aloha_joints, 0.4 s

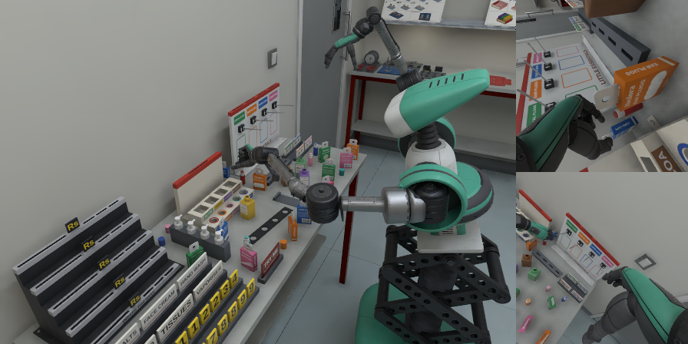R joints 163 67 -90 83 96 -109 17, 444 -399 1237, 0 0 -100, 100 0 0, 96, tips 15 -12 123, 21 106 124, 4 106 125, -13 107 122, -28 104 102. L joints 99 15 -81 63 62 -32 -55, 785 -38 910, 87 9 -49, -5 99 9, 18, tips 15 -24 124, 15 -70 126, 6 -43 74, -10 -40 66, -21 -39 60. Torso joints 137. Base. Camera 222 1205 1675, 30 -81 -51, -94 -34 -3
[1.730, 0.264, -1.414, 1.103, 1.089, -0.560, -0.955, 0.18, 0.015, -0.024, 0.124, 0.015, -0.070, 0.126, 0.006, -0.043, 0.074, -0.010, -0.040, 0.066, -0.021, -0.039, 0.060, 2.838, 1.166, -1.565, 1.451, 1.673, -1.910, 0.303, 1.00, 0.015, -0.012, 0.123, 0.021, 0.106, 0.124, 0.004, 0.106, 0.125, -0.013, 0.107, 0.122, -0.028, 0.104, 0.102, 0.137, 0.000, 0.000, 0.000]

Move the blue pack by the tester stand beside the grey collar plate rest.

[1.696, 0.128, -1.389, 0.827, 1.252, -0.485, -1.203, 0.18, 0.015, -0.024, 0.124, 0.015, -0.070, 0.126, 0.006, -0.043, 0.074, -0.010, -0.040, 0.066, -0.021, -0.039, 0.060, 2.838, 1.166, -1.565, 1.451, 1.673, -1.911, 0.303, 1.00, 0.015, -0.012, 0.123, 0.021, 0.106, 0.124, 0.004, 0.106, 0.125, -0.013, 0.107, 0.122, -0.028, 0.104, 0.102, 0.137, 0.000, 0.000, 0.000]
